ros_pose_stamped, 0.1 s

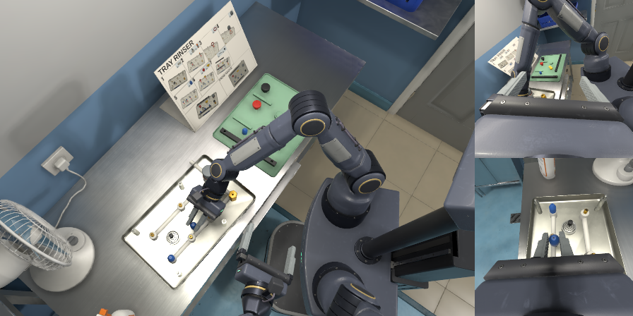R 552 48 114, 32 66 -68, 90 -44 0, 21. L 321 99 376, -9 -94 -34, -92 21 -34, 110. Camera 390 261 1217, 6 -39 -92, -98 -20 2
right_pose: {position: {x: 0.5517, y: 0.0484, z: 0.1143}, orientation: {x: -0.777, y: -0.484, z: -0.341, w: 0.215}}
right_gripper: {position: 0.0208}
left_pose: {position: {x: 0.3210, y: 0.0987, z: 0.3763}, orientation: {x: 0.429, y: -0.695, z: 0.459, w: 0.348}}
left_gripper: {position: 0.1100}

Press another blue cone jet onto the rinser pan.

right_pose: {position: {x: 0.5579, y: 0.0726, z: 0.0943}, orientation: {x: -0.774, y: -0.489, z: -0.339, w: 0.217}}
right_gripper: {position: 0.0000}
left_pose: {position: {x: 0.3209, y: 0.0987, z: 0.3764}, orientation: {x: 0.429, y: -0.696, z: 0.459, w: 0.348}}
